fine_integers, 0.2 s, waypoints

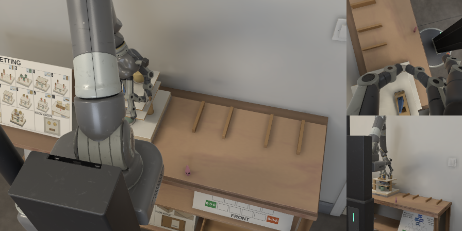R 463 69 271, -14 -38 -92, -93 36 0, 6, tips 0 -17 175, 30 95 176, 0 12 178, -30 97 176. Camera -404 -336 1302, 60 21 -77, 25 -97 -7
46347,6921,27141,15737,-22966,3346,575,0,-1687,17509,3034,9507,17640,0,1218,17752,-3034,9723,17562

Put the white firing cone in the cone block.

47654,10931,29966,16851,-22203,3606,0,0,-827,17204,3034,9542,17628,0,-169,17165,-3034,9697,17579
